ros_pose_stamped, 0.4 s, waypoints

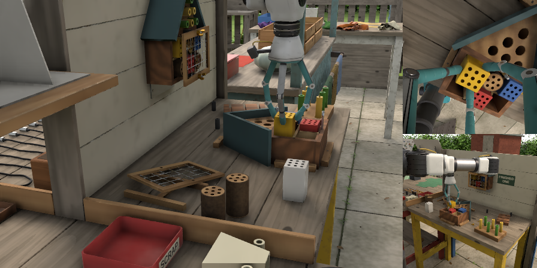R 432 -234 965, -3 -5 -100, -44 -90 6, 43, tips 0 -22 198, 27 16 199, -26 15 199. Base. Camera 738 821 1310, -9 -94 -34, -99 10 -2
pose: {position: {x: 0.4320, y: -0.2340, z: 0.9651}, orientation: {x: 0.974, y: -0.227, z: -0.010, w: 0.026}}
gripper: {position: 0.0427}
thumb: {thumb_x: 0.0000, thumb_y: -0.0220, thumb_z: 0.1981}
index: {index_x: 0.0267, index_y: 0.0164, index_z: 0.1993}
middle: {middle_x: -0.0258, middle_y: 0.0152, middle_z: 0.1995}
base: {forward: 0.0000, left: 0.0000, turn_left: 0.000}

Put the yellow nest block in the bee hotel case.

pose: {position: {x: 0.4318, y: -0.2347, z: 0.9524}, orientation: {x: 0.973, y: -0.227, z: -0.010, w: 0.026}}
gripper: {position: 0.0274}
thumb: {thumb_x: 0.0000, thumb_y: -0.0155, thumb_z: 0.1962}
index: {index_x: -0.0001, index_y: 0.0088, index_z: 0.1914}
middle: {middle_x: 0.0011, middle_y: 0.0092, middle_z: 0.1915}
base: {forward: 0.0000, left: 0.0002, turn_left: 0.000}
